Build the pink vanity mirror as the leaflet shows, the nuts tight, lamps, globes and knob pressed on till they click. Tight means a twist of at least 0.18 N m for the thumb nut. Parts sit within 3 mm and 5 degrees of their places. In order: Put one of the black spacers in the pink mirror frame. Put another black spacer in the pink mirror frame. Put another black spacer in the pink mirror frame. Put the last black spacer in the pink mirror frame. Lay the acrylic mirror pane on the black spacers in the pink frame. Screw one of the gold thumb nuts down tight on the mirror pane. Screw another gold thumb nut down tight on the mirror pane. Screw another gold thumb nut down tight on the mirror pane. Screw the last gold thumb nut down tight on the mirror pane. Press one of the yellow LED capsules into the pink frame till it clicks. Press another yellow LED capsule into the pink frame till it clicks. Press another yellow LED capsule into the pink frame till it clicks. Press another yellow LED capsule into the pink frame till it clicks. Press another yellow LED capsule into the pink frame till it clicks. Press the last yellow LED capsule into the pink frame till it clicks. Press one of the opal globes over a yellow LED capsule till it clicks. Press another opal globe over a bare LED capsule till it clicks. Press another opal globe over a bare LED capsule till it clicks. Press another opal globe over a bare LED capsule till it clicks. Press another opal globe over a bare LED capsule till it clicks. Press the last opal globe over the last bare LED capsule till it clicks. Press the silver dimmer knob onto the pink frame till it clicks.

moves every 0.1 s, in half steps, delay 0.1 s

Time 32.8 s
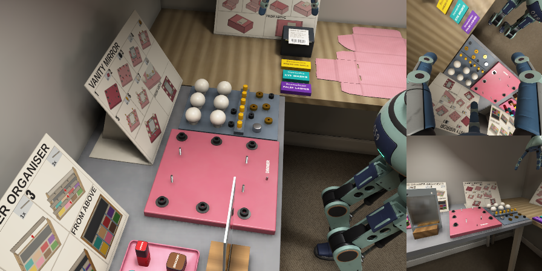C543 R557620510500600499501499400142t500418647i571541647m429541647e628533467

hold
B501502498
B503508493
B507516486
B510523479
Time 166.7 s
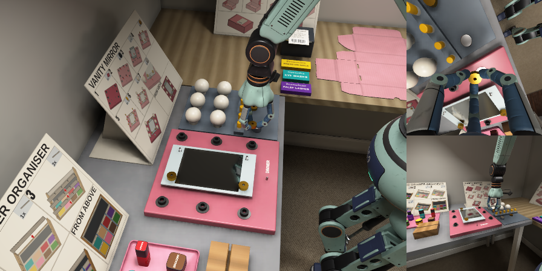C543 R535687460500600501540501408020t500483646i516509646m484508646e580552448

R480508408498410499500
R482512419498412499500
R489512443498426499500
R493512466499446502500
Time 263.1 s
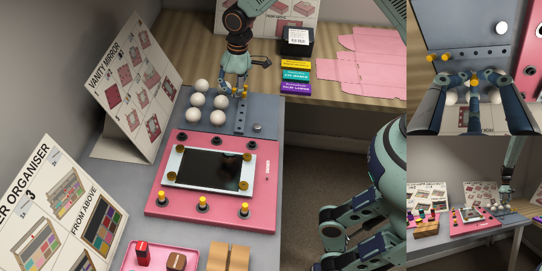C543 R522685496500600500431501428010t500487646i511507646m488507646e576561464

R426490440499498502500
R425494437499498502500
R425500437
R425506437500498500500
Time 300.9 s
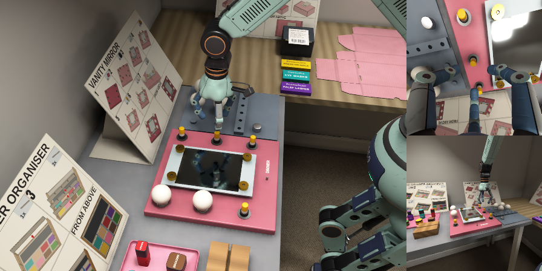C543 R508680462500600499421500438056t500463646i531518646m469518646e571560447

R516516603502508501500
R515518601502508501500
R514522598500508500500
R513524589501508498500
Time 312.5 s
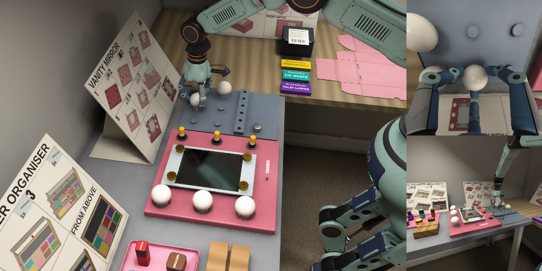C543 R495699506500600500433500426046t500469647i528516647m474515647e560590471

R500486500t500523490i473484486m525485486
R501470498t500525489i471482484m528484484
R496452486
R492442469
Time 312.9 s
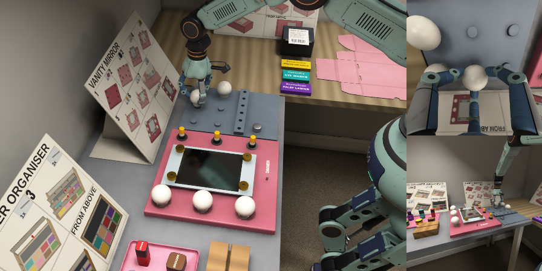C543 R495695506500600500433500426041t500472646i526516646m476514646e560588470

R485446446t500523490
R479460427
R475470417
R475478410
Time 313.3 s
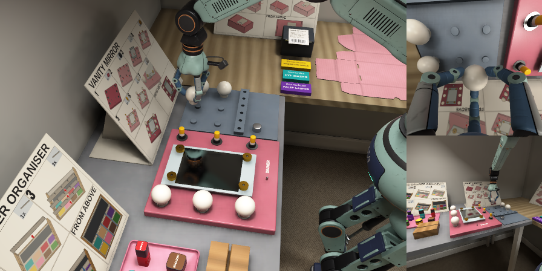C543 R491684493500600500433500426041t500472646i526516646m476514646e561580464

R475484410500498500500
R478488414
R478494420
R480502431
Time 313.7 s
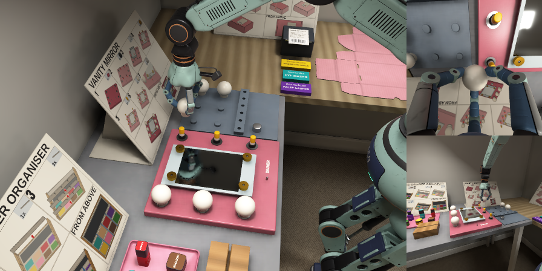C543 R486681474500600501434500425041t500472646i526516646m476514646e560577454

R485510452
R492512474
R498510489
hold
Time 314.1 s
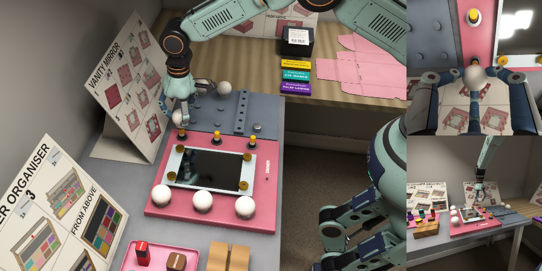C543 R483683465500600500434500425041t500472646i526516646m476514646e558578449

hold
hold
R501502503
R501508503i472481484
R502518501
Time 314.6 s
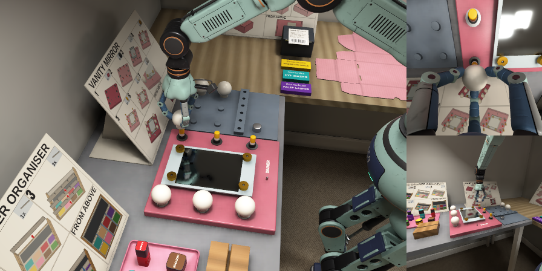C543 R483683465500600500434500425041t500472646i526516646m476514646e558579449

R500528500
R498532499
R500532500
R500528500
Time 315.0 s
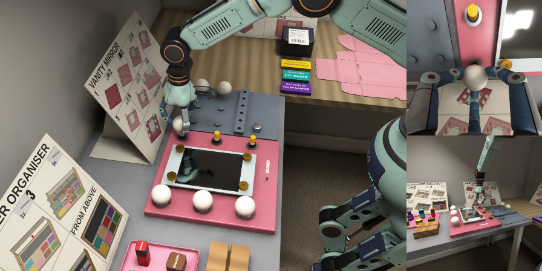C543 R483689465500600500434500425041t500472646i526516646m476514646e556582449

R500522500
R500512500
hold
hold
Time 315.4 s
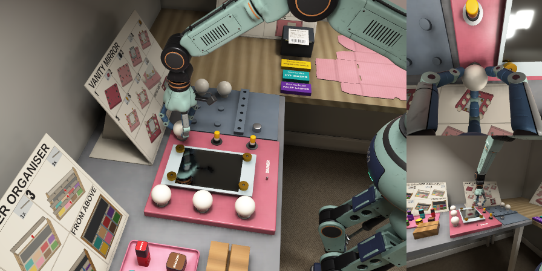C543 R484693465500600500434500425041t500472646i526516646m476514646e555584449

R500500500
R500502500
R500508500
R500516500
R500522500
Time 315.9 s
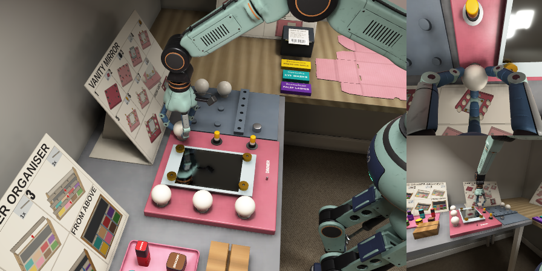C543 R484694465500600500434500425041t500472646i526516646m476514646e555584449

R503528499i473481485
R503528499i472483485
hold
hold
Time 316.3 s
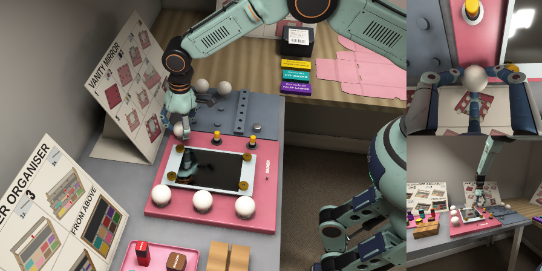C543 R483695465499600500434500425041t500472646i526515645m477514645e555585449

R500510500t500518493i478487491m520488491
R500500500t500506498i492495498m507496498
R500498500t500499500i501500500m499500500
R500494500t500497500i502501500m498501500
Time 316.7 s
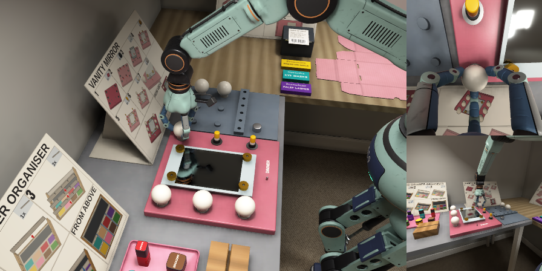C543 R483695465500600500434500425043t500470646i527516646m476514645e555585449

R500482500t500496500i503502500m496502500
R501466503t500498500i501501500m498501500
R506448508t500497500i502501500m496502500
R513436522t500497500m496502501
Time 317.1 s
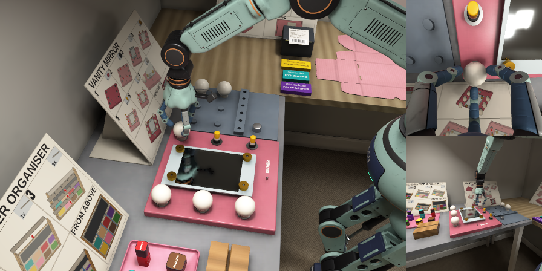C543 R484690465500600500434500425049t500467646i529517646m473516645e556583449

R527452548500502500500m496502501
R542474572500506500500
R550492586501512498500i501501501
R552500586501514498500
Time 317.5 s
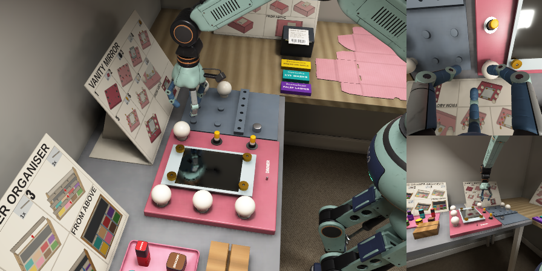C543 R491681477499600500431500427055t500464646i530518646m469518646e561575453

R549506583500514500500
R549506583500514500500
R550510586500516500500
R552514586501516498500
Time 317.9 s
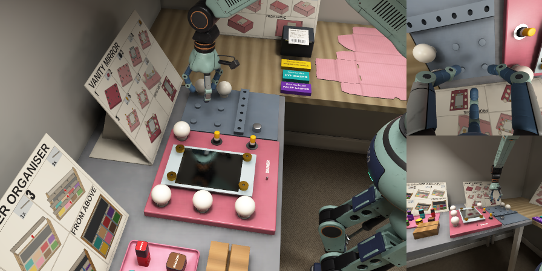C543 R502682495499600500424499435056t500464646i531519647m469518646e566571462

R552518586501514498500
R547518583500514500500
R543522575500516500500
R537524562500516500500
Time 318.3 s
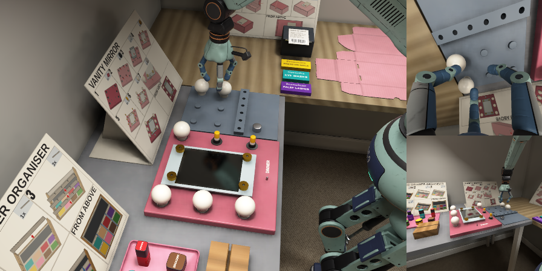C543 R513686514500600499417499445056t500464646i531519647m469518646e570573472

R527524544503512499500
R515518524503508499500
R505510510
R501504503500502500500
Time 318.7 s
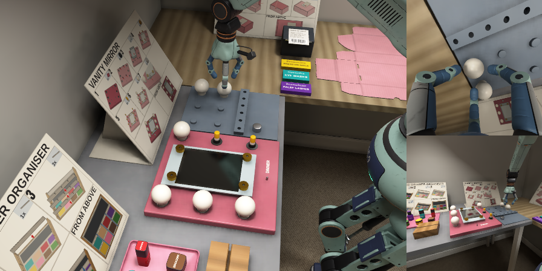C543 R518690522500600500413500451056t500464646i531519647m469518646e572576478

hold
R500500500
R500504500
R500522500
R501540498
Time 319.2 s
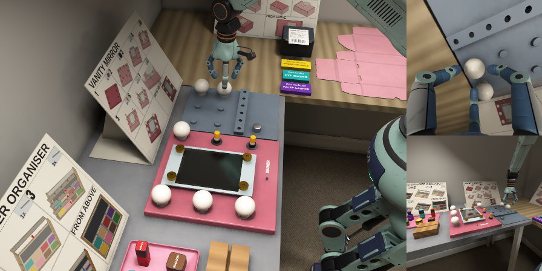C543 R518691522500600500412500452056t500464646i531519647m469518646e571576478

R500540500
R500528500t500504501i495497500m504498501
R500514500
R501508498t500505500m504498500
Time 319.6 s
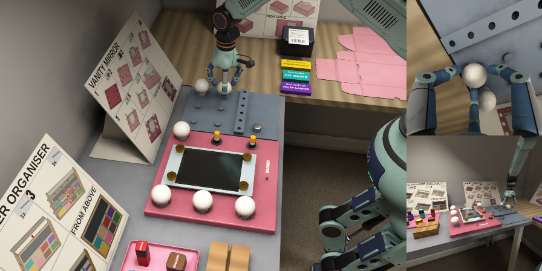C543 R518698522500600500412500452055t500464646i531518647m469517646e569580479

Rt500506500i495497500m505497500
Rt500506500i495497500m505497500
Rt500504498i495497498m505497498
Rt500513495i484490493m517491493
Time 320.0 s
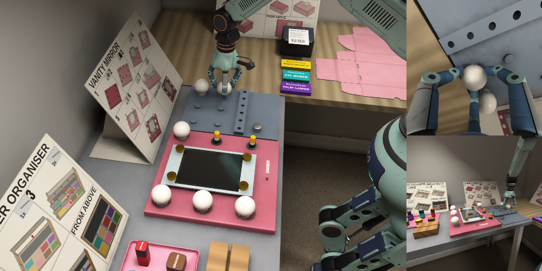C543 R518699522500600500412500452045t500470648i526516647m473515647e569581479

R500498500t500521490i473484485m527485485
R500484500t500524489i470483483m530483483
R499466497t500523490m529484484
R497448480
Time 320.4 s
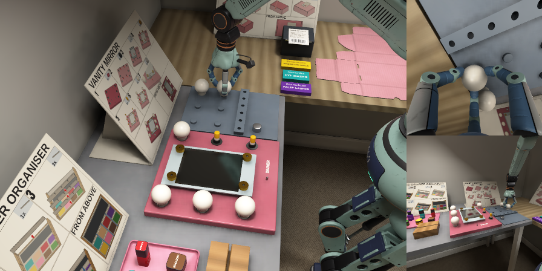C543 R518697522500600500412500452042t500471646i525515646m475515646e570580479

R495436456
R491444429500496500500
R489456407500492500500
R486468397498486499500
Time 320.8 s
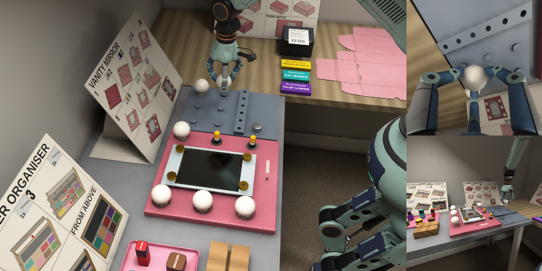C543 R516685510500600500413500450042t500472646i525515646m475515646e572570472

R486474395498484499500
R486480395498482499500
R485484393500482500500
R486490391500482500500
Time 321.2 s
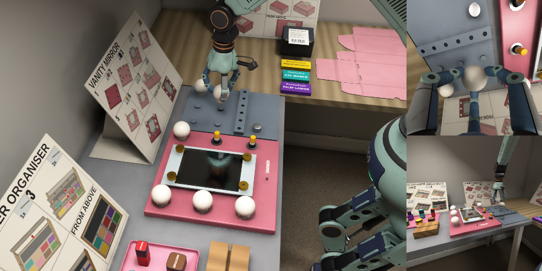C543 R513679487500600500420500440042t500472646i525515646m475515646e573562460

R486496395498482499500
R487506404498482499500
R488514419498482499500
R492520444498486499500
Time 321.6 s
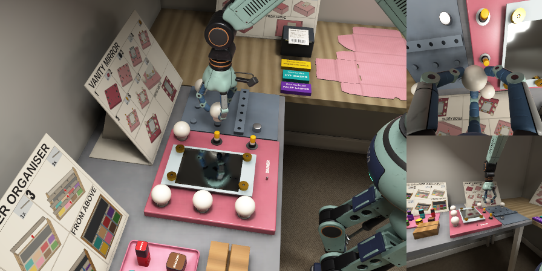C543 R510679466500600501429500430042t500472646i525515646m475515646e573559449

R497522471498490499500
R500516489
hold
hold
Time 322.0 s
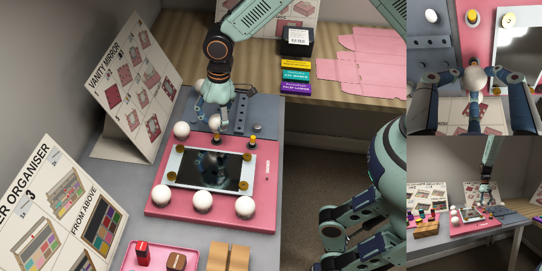C543 R509683460500600500433500425042t500472646i525515646m475515646e571561446

hold
R501502503i470485483
R501508503
R500518500
R500528500
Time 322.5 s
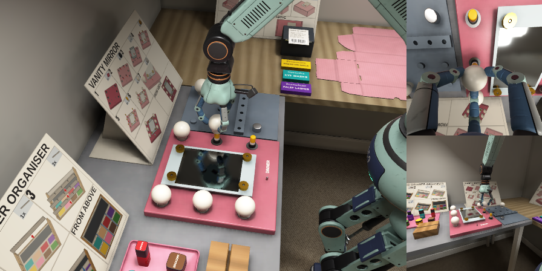C543 R510684460500600500433500425042t500472646i525515646m475515646e570561447

R500534500
R500534500
R498528499
R501522498
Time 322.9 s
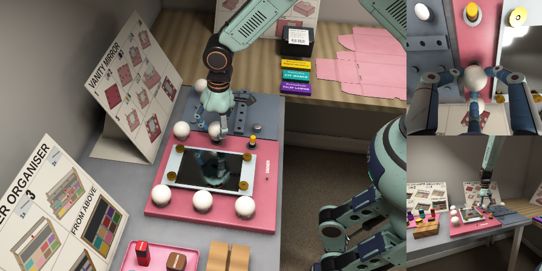C543 R510691460500600500433500425042t500472646i525515646m475514646e567565447

R500512500
hold
R500500500
hold
hold
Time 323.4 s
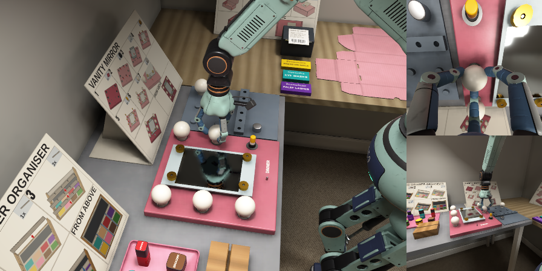C543 R510694460500600500433500425042t500472646i525515646m475514646e566566447

R500508500
R500516500
R500520500
R502526501
R502526501500500500500i472483485
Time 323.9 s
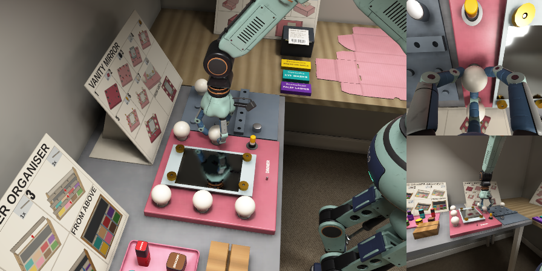C543 R510695460500600500433500425041t500472646i525515645m475514646e565567447

R500522500
hold
hold
R500504500t500511496i485492494m515492494
R497494501t500499500i499500500m501500500
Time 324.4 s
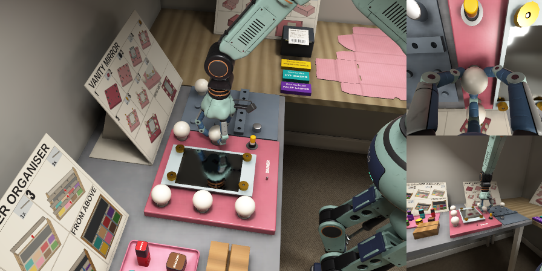C543 R510696460500600500433500426039t500473645i524514645m475513645e565568448

R497492501t500498500i501501500m499501500
R497490501t500497500i503502500m497502500
R500478500t500495500i504503500m495503500
R500464500t500497500i501501500m498502500
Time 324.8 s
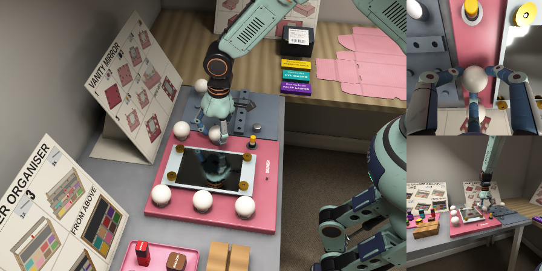C543 R510695460500600500433500426046t500469646i528516646m473514646e566567447

R500444506t500497500i502501500m497502500
R497430520t500498501i502501501m499502501
R493440550t500498501m498502501
R486462580501498498500
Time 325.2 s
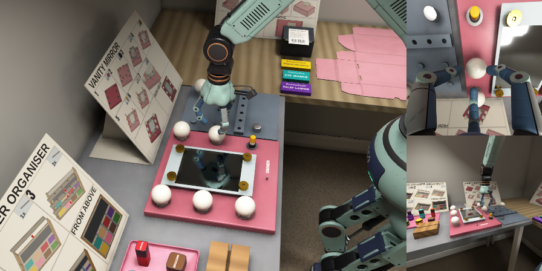C543 R509683462500600500433500425053t500465646i530517646m470517646e571561447

R483484596t500499500
R483496602500498500500
R483506602500498500500
R483512600502498501500
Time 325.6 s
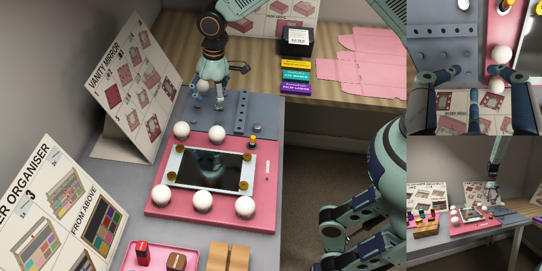C543 R506678481500600499434500425056t500464646i531518647m469518647e571563456

R483516600502496501500
R482518598
R484524598502498501500
R485528596502498501500
